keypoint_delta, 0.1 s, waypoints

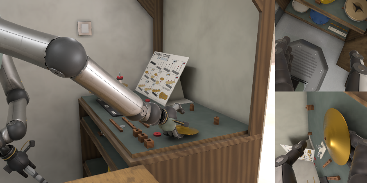R 167 380 1021, 56 41 72, -24 91 -33, 65, tips 0 -42 145, 23 42 146, 0 41 146, -23 41 147. L -427 604 990, 43 83 35, 70 -6 -71, 126, tips 0 76 145, 23 -74 147, 0 -74 147, -23 -74 147. Base. Camera 1254, 0 24 97, 100 1 0

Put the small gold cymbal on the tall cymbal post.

R497503496498501498507483509t500510499i500495500m500495500r500495500 L501500500499500500499500500 B500500500
